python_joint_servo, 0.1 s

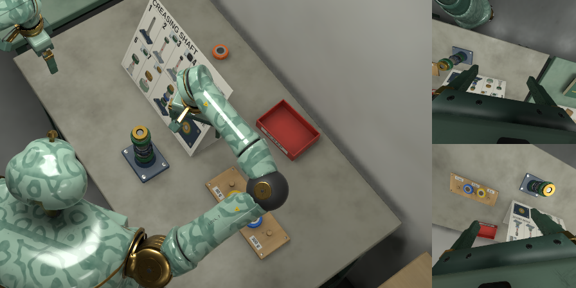R joints 137 42 -103 103 -100 119 -161, 438 -199 362, 1 0 -100, 0 100 0, 110. L joints 131 45 -97 90 163 -134 64, 484 262 376, 0 0 -100, 53 85 0, 105. Torso joints 310. Base. Camera -235 -474 1760, 41 14 -90, 35 -94 2
right.servo_j([2.394, 0.741, -1.804, 1.802, -1.747, 2.080, -2.813])
right.gripper.move(0.110)
left.servo_j([2.285, 0.789, -1.701, 1.573, 2.846, -2.340, 1.123])
left.gripper.move(0.105)
torso.move(0.310)
base.move(0.000, 0.000, 0.000)

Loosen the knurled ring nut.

right.servo_j([2.448, 0.867, -1.815, 1.932, -1.750, 2.123, -2.825])
left.servo_j([2.179, 0.757, -1.566, 1.618, 2.831, -2.387, 0.796])
left.gripper.move(0.076)
